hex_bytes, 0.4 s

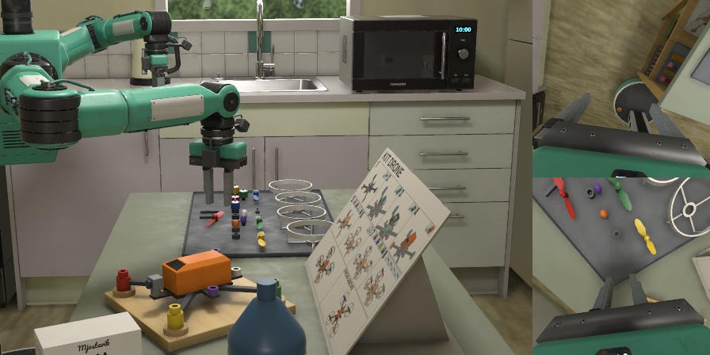R -102 436 1571, -1 100 0, 93 1 -36, 30. L -318 317 2282, 0 100 0, 25 0 -97, 110. Base. Camera 1341, 0 24 97, 100 1 0

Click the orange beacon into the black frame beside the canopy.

C2D7739918077FC637B958007FB802800800800000800800800
